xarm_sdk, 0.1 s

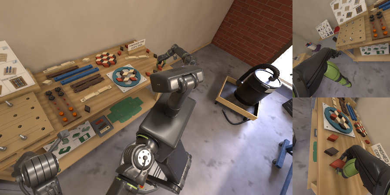R 333 -673 51, 0 -1 -100, 79 62 -1, 17, tips 15 24 124, 16 68 125, 6 44 70, -10 40 62, -21 40 56. L 331 426 285, 1 1 -100, -97 -26 -1, 96, tips 15 12 123, 21 -106 124, 4 -106 125, -13 -107 122, -28 -104 102. Base. Camera 11 356 889, 22 -58 -79, -85 -51 14
right.set_servo_cartesian([333.5, -672.7, 51.4, -179.4, 0.3, 128.1])
right.set_gripper_position(149)
right.move_thumb(15.3, 24.2, 124.2)
right.move_index(15.8, 68.4, 125.1)
right.move_middle(6.4, 43.6, 69.8)
right.move_ring(-10.0, 40.1, 62.0)
right.move_little(-20.9, 39.9, 55.7)
left.set_servo_cartesian([331.2, 426.4, 284.7, -179.5, 0.3, -75.2])
left.set_gripper_position(850)
left.move_thumb(15.1, 12.0, 123.1)
left.move_index(21.1, -105.6, 124.2)
left.move_middle(4.0, -106.2, 125.3)
left.move_ring(-12.6, -106.9, 121.5)
left.move_little(-28.1, -104.4, 102.2)
base.move(0.0, 0.0, 0.0)

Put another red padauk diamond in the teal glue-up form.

right.set_servo_cartesian([340.0, -653.9, 72.3, -179.4, -0.3, 131.1])
right.set_gripper_position(19)
right.move_thumb(16.1, 35.5, 122.0)
right.move_index(17.3, 56.9, 122.2)
right.move_middle(6.4, 43.5, 66.8)
right.move_ring(-10.0, 40.1, 59.0)
right.move_little(-20.9, 39.9, 53.7)
left.set_servo_cartesian([330.9, 426.6, 284.7, -179.5, 0.2, -75.2])
